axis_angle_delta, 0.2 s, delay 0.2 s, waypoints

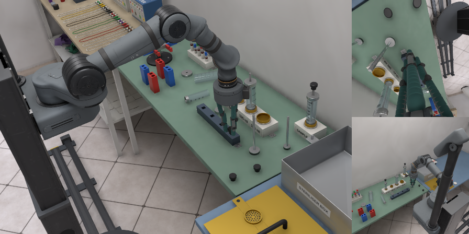R 567 -186 111, 0 0 -100, -95 -31 0, 24. Base. Camera -49 -1160 1069, 31 73 -60, 87 -47 -13

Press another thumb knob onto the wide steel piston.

position: 3.4 2.0 3.5; rotation: -0.03 -0.02 1.00 16.9; gripper: 0.0
base: 0.0 0.0 0.0
